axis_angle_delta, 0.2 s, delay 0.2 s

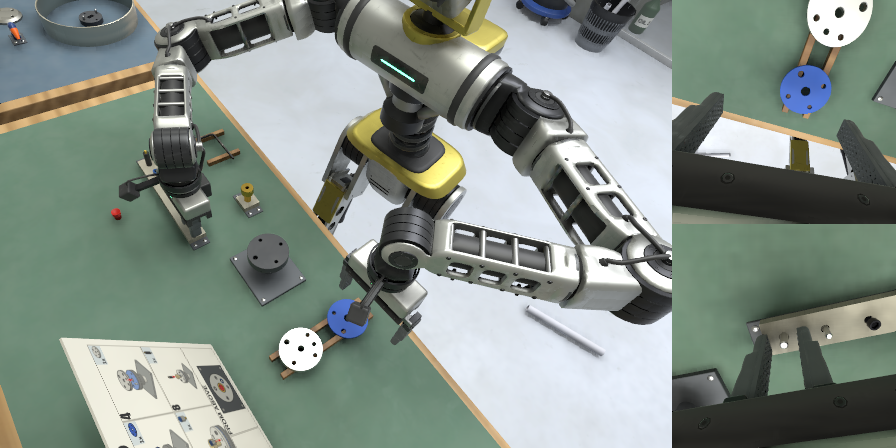R 464 -155 35, 0 0 -100, -18 -98 0, 26. L 386 220 123, 0 0 -100, -10 -100 0, 110. Base. Camera 699 308 756, -50 -31 -81, -67 73 14

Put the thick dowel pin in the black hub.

right position: -0.1 0.1 -0.1; gripper: 0.0
left position: 0.0 0.0 0.0
